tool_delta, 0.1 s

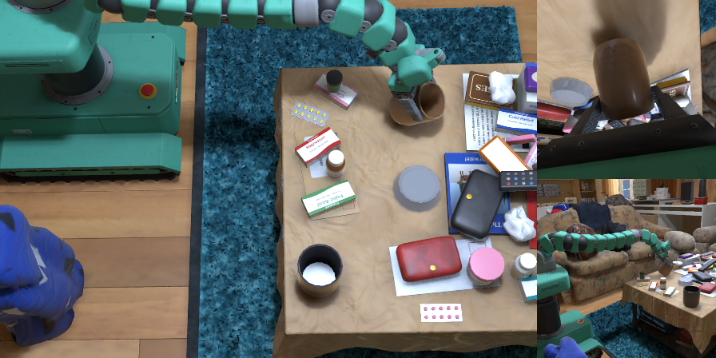R 295 1538 827, 43 87 -24, 41 5 91, 84. Camera 1633, -3 92 38, 100 3 0

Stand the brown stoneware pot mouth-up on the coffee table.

R509511496494506498499
